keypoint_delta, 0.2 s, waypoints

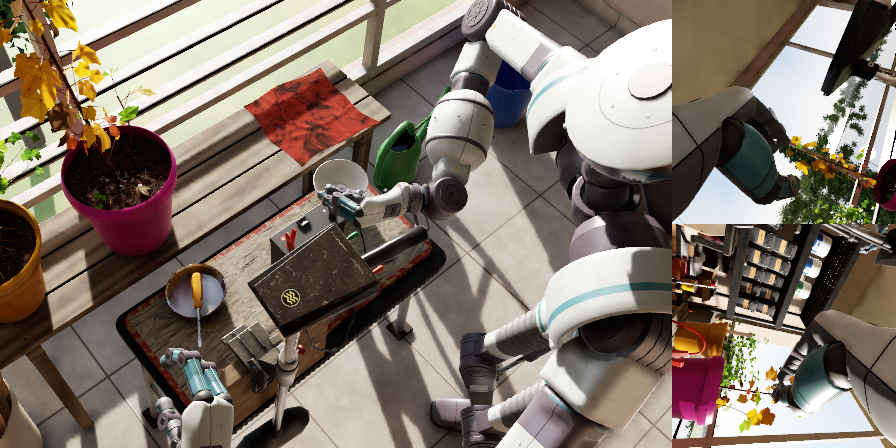R 62 1265 908, -86 13 49, -50 -36 -79, 0, tips 21 44 153, 24 71 155, 9 56 78. L -159 926 341, -54 44 72, -30 69 -66, 44, tips 22 -26 153, 30 -90 155, 6 -90 154. Camera 1633, 5 84 55, 100 -6 0

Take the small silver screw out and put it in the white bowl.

R484505565496540476497540475t502507498i501492498m500500500 L500500500500501499500501499t500500500i500500500
